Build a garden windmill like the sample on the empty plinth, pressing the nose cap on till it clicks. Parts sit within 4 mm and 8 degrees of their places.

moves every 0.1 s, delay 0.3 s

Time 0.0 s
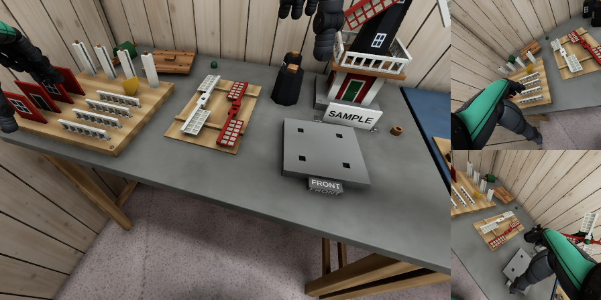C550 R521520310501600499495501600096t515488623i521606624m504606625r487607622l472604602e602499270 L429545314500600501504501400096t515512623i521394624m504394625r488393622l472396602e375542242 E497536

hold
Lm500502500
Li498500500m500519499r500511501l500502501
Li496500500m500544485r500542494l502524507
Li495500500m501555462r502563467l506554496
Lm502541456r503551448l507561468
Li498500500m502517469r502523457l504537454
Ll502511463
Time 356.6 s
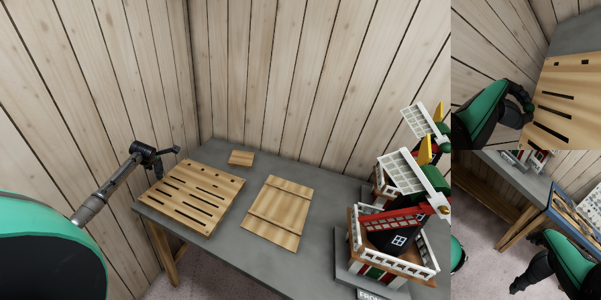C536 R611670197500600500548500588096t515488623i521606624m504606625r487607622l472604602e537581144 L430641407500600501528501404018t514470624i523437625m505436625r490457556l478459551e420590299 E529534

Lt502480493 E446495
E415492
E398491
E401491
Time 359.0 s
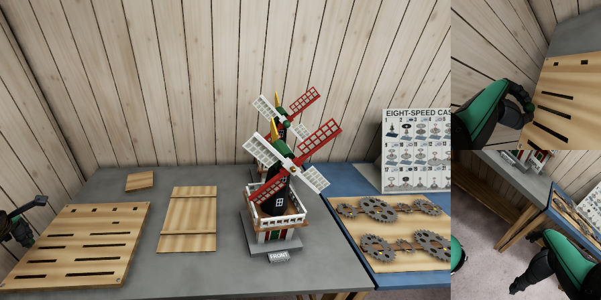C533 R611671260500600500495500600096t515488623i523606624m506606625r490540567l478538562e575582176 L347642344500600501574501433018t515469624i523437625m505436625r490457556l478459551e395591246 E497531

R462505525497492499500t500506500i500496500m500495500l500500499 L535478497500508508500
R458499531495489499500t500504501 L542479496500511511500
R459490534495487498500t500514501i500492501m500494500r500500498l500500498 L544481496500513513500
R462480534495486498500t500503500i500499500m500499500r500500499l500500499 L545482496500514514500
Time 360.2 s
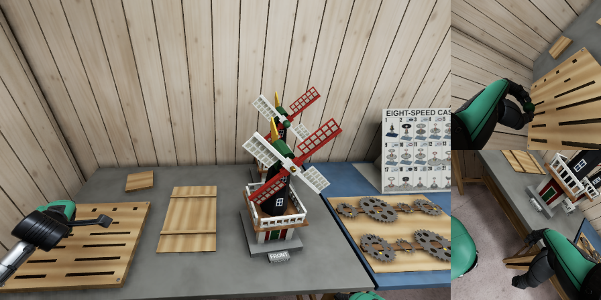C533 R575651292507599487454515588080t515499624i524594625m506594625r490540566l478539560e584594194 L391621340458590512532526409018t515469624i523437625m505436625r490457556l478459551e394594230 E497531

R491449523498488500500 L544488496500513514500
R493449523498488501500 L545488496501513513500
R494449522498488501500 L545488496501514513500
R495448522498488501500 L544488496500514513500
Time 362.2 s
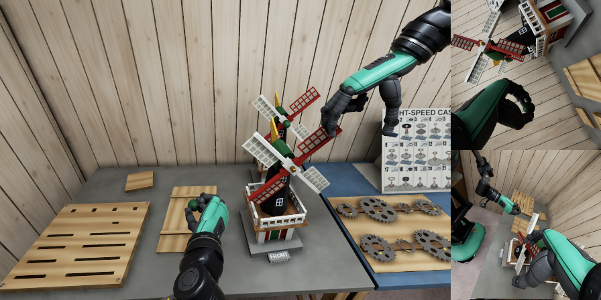C533 R564543339511599491403513522080t515499624i524594625m506594625r490540566l478539560e610546281 L484594334439525575422501437018t515469624i523437625m505436625r490457556l478459551e418603254 E497531

R486476528502493502500e467465516 L542491499500513514500
R482488526503494502500e469477515 L542488500500514513500
R479504525502494502500e472491512 L542488500500514513500
R477520523502493502500 L543489500500514513500
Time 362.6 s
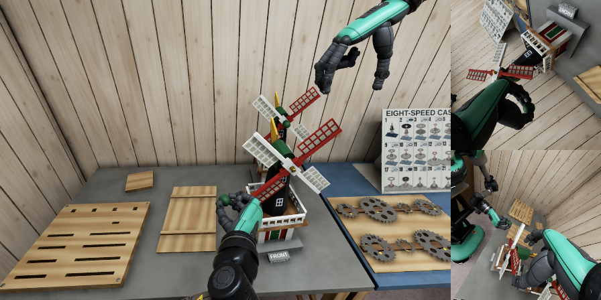C533 R561527350508599493401509510080t515499624i524594625m506594625r490540566l478539560e598526291 L501590334449514585414486451018t515469624i523437625m506436625r490457556l478459551e427602263 E497531

R475533521502492503500 L542489501500514513500
R474542518502491503500 L543488502500515513500
R475547514502491503500 L543488504500514513500
R479549510502492503500 L540489507500511511500
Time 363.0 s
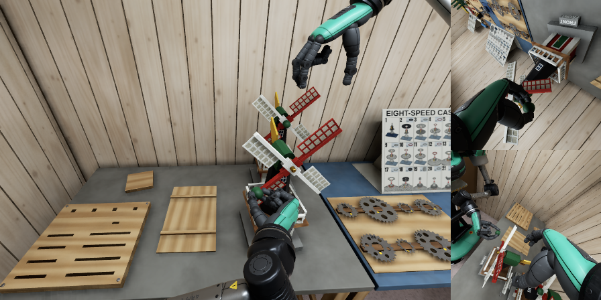C533 R551529361505600496400505499080t515499624i524594625m506594625r490540566l478539560e586521297 L522584335467504594411466470018t515469624i523437625m506436625r490457556l478459551e437599271 E497531

R486550506502495503500 L533490511500508507500e522482516
R493547503 L522493514500505503500e512479518
R497543501 L510496516500502501500e501479518
R499535500 L502499513e497484514
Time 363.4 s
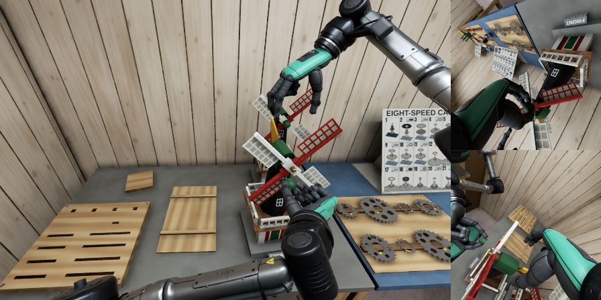C533 R541549367501600499401501487080t515499624i524594625m506594625r490540566l478539560e582531300 L539580337483499599414451485018t515469624i523437625m505436625r490457556l478459551e449593278 E497531

R499527500 L499500507
R500517500e505506498 L499500502
R500507499
hold
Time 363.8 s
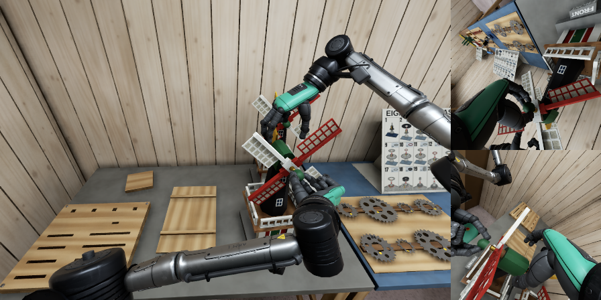C533 R540566367500600500401500486080t515499624i524594625m506594625r490540566l478539560e586541299 L544578343486499599415449487018t515469624i523437625m505436625r490457556l478459551e451585285 E497531

hold
hold
hold
hold
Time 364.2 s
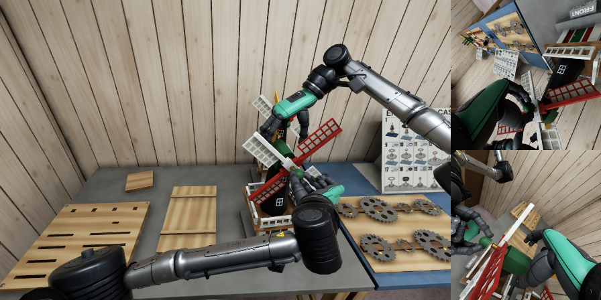C533 R540569367500600500401500486080t515499624i524594625m506594625r490540566l478539560e587542299 L544578343486499599415449488018t515469624i523437625m506436625r490457556l478459551e451584286 E497531

R499499500
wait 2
R500500500
hold
R500501500t500504500i500496500m500497500
R500505500500499500500t500506500i500494500m500495500 L500499500501499500500
R499510500 L500499501501498500500e501494504
R499513499t500510501i500495501m500495500r500500499l501500499 L500500501501497500500e501490506
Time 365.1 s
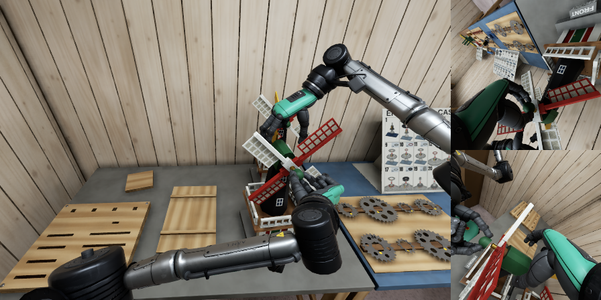C533 R540569367500600500401500486080t515499624i524594625m506594625r490540566l478539560e587542299 L544578343486499599415449488018t515469624i523437625m505436625r490457556l478459551e451584286 E497531

R500513499t500501500i500499500m501499500r500500501l501500500 L499500501502497501500e501490506
R501512500r500500501 L500500502
R500510500 L500500502e499492506
R500506500i500501500 L499499503e497490507
